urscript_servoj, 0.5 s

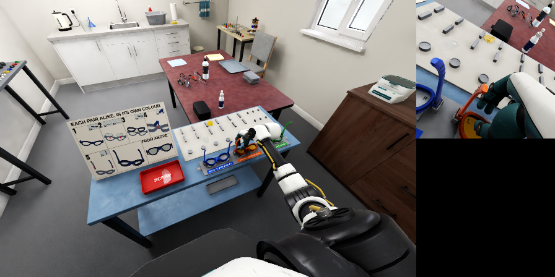R joints 14 33 82 46 -61 -3, 509 -414 50, 0 20 -98, 100 0 0, 16, tips 15 31 124, 24 62 125, 6 62 125, -10 40 66, -21 39 60. Torso joints 462. Base. Head -23 47. Camera 64 -36 714, 63 -26 -73, -39 -92 0
servoj([0.2436, 0.5802, 1.4266, 0.7983, -1.0637, -0.0599])
rq_move(213)
set_thumb([0.015, 0.031, 0.124])
set_index([0.024, 0.062, 0.125])
set_middle([0.006, 0.062, 0.125])
set_ring([-0.010, 0.040, 0.066])
set_little([-0.021, 0.039, 0.060])
set_torso([0.462])
set_base([0.000, 0.000, 0.0000])
set_head([-0.4000, 0.8218])

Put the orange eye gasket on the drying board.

servoj([0.2463, 0.5726, 1.4070, 0.7982, -1.0444, -0.0768])
rq_move(212)
set_ring([-0.010, 0.041, 0.065])
set_base([0.000, 0.000, -0.0002])
